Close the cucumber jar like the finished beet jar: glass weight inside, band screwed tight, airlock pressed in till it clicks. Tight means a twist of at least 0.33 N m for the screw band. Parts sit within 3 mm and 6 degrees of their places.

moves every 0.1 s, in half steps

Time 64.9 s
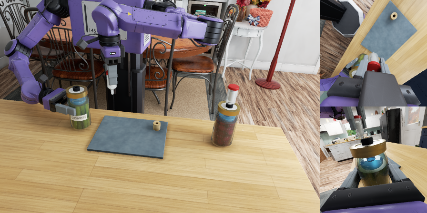C531 R437622446595505468468500405075e340604533 L463593446500600501536500407033e546551465

L355456507e367464445
L358460506e365468455
L369468507
L388478506
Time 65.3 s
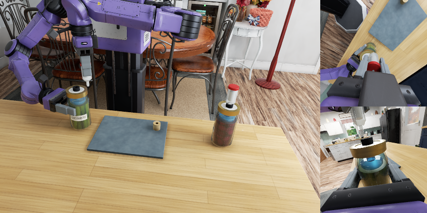C531 R437622446595505468468500405075e340604533 L444588447501600501536500407033e526546458

L419492503499500502500
L449502503
hold
L490504500
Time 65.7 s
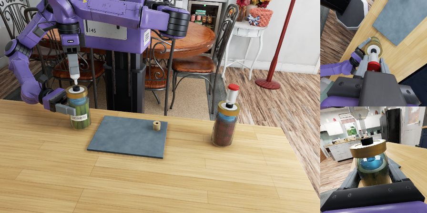C531 R437622446595505468468500405075e340604533 L433587447500600500536500407033e516544456

hold
hold
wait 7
L501506498
L501512498
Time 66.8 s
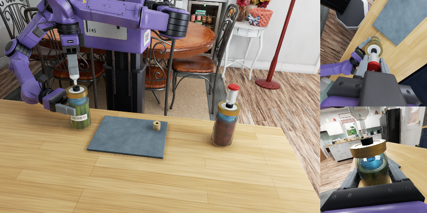C531 R437622446595505468468500405075e340604533 L433588447500600500536500407033e516545456

L501518498
L501522498
L501530498
L500536500
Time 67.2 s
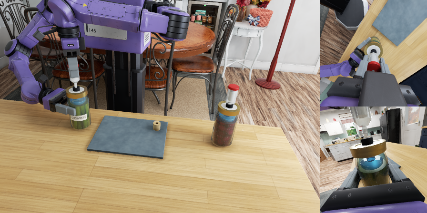C531 R437622446595505468468500405075e340604533 L433591447500600500536500407033e516546456

L500538500
L500538500e501532498
L502534501
L502528501
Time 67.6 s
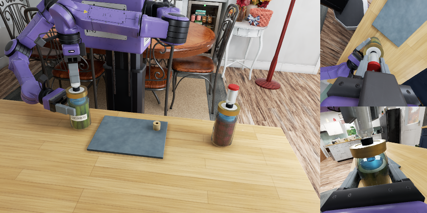C531 R437622446595505468468500405075e340604533 L433595447500600500536500407033e516550456

L502530501
hold
L500520500
L500510500
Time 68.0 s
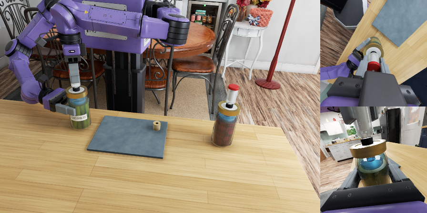C531 R437622446595505468468500405075e340604533 L433595447499600499536499407033e516550456

L500502500
L500496500
L500492500
hold
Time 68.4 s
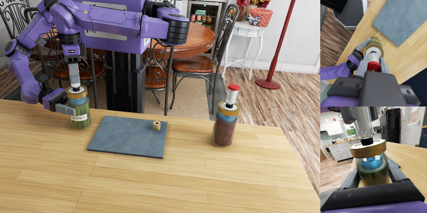C531 R437622446595505468468500405075e340604533 L433595447500600499536500407033e516550456

hold
hold
hold
L502492501500500500529
hold
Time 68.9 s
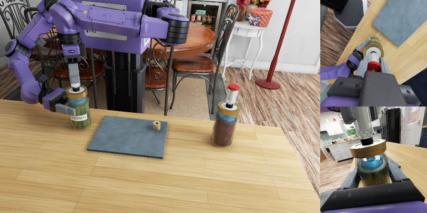C531 R437622446595505468468500405075e340604533 L433595447500600500536500407042e516549456

L502494501
hold
R502504501500500500519 L500492500
L500474500
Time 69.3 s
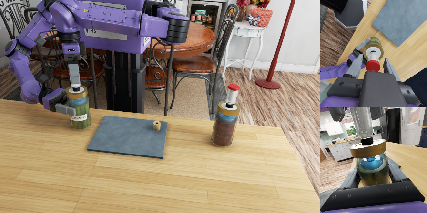C531 R437622446595505468468500405086e340604533 L433594447500600500536500407062e516549456

L502450501
L503428502
L516416512e511448508
L542416527e535450513
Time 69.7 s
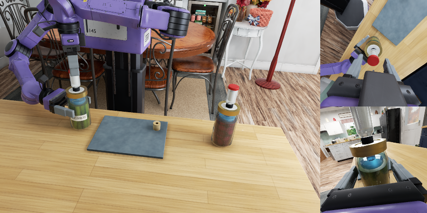C531 R437622446595505468468500405094e340604533 L434585447500600500536500407062e516543456

R489500505 L569428544
R470498511 L593450559
R444498519 L604470567
R419496528e458470541 L608488572
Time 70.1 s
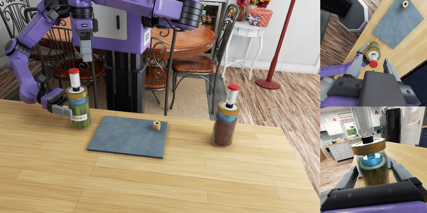C531 R433622447595505468468500405094e339603535 L445576454499600499536499407062e528537460

R401490532 L600496567
R391478535 L583500557
R398468533 L558500539
R416464528 L534502524
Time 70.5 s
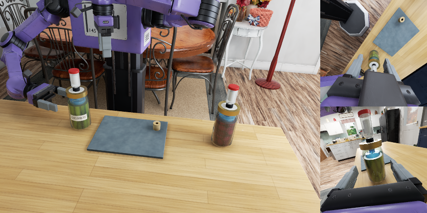C531 R418620452595506468468500405094e331597543 L458575463499600499536499407062e541536465

R439470520 L516502512
R465480512
hold
hold
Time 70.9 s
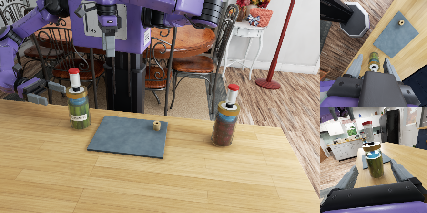C531 R411616455595505468468500405094e327592547 L460576465500600500536500407062e543536466

hold
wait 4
R500500497
hold
hold
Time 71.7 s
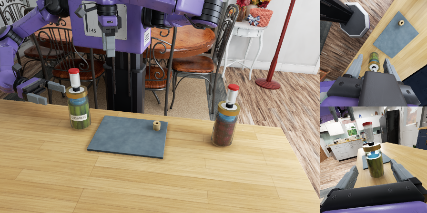C531 R411616455595505468468500405094e327592547 L460576465500600500536500407062e543536466

R500502500
hold
hold
hold
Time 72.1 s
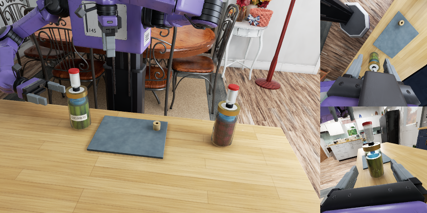C531 R410616455595505468468500405094e327592547 L460576465500600500536500407062e543536466

hold
hold
hold
hold
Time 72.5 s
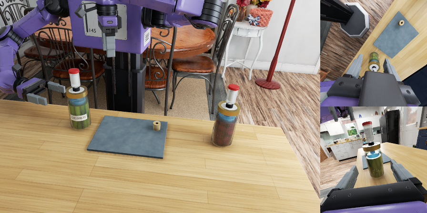C531 R410616455595505468468500405094e327592547 L460576465500600500536500407062e543536466

done
